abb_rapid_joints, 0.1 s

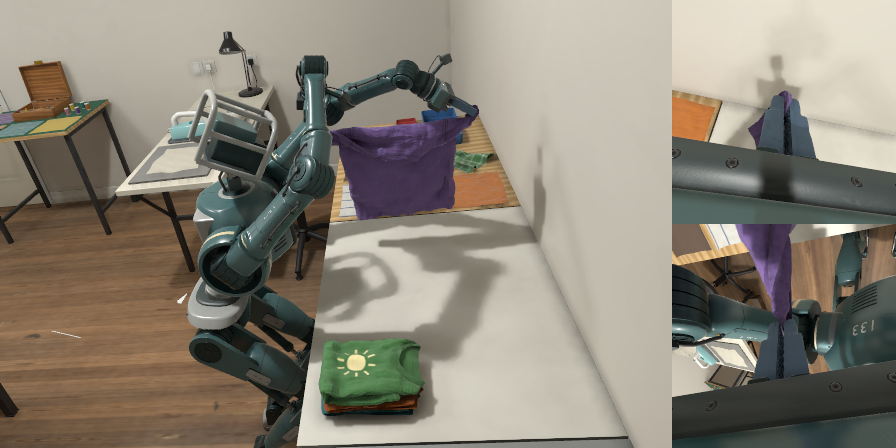R joints 130 -2 -61 67 -45 99 -85, 251 129 433, -20 42 -89, -4 -91 -42, 3. L joints 133 13 -111 48 97 -64 -144, 688 135 427, 82 0 -57, 0 -100 0, 4. Torso joints 253. Base. Camera 473 -1265 950, -12 85 -51, 99 6 -14
T_ROB_R: MoveAbsJ [130.4,-2.3,-60.9,66.8,-44.9,99.3,-84.7], vmax, fine, tool0;
T_ROB_R: g_MoveTo 3.4;
T_ROB_L: MoveAbsJ [132.6,12.8,-111.0,48.4,96.6,-64.2,-143.7], vmax, fine, tool0;
T_ROB_L: g_MoveTo 3.7;
Set_torso [253.1];
Set_base [0.0,0.0,0.0];

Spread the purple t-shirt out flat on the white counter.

T_ROB_R: g_MoveTo 5.4;
T_ROB_L: MoveAbsJ [132.6,12.9,-111.0,48.5,96.6,-64.2,-143.8], vmax, fine, tool0;
T_ROB_L: g_MoveTo 0.0;
Set_base [0.0,-30.5,0.0];
